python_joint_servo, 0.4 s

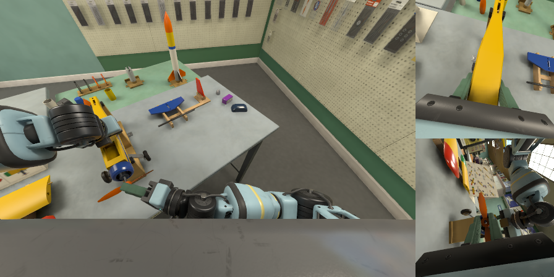R joints 61 11 -86 115 -20 -23 145, 298 218 136, 25 97 0, -1 0 100, 18. L joints 103 65 -86 130 -135 95 100, 480 350 143, 49 36 -79, 59 -81 0, 51. Torso joints 424. Base. Head 0 53. Camera 179 0 524, 60 0 -80, 0 -100 0
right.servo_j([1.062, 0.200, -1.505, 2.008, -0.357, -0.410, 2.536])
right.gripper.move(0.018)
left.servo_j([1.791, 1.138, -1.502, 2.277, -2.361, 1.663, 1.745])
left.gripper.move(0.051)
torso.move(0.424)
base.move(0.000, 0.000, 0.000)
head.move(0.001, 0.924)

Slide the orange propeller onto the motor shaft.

right.servo_j([1.055, 0.193, -1.499, 1.992, -0.363, -0.394, 2.547])
right.gripper.move(0.000)
left.servo_j([1.792, 1.139, -1.502, 2.277, -2.360, 1.664, 1.743])
left.gripper.move(0.041)
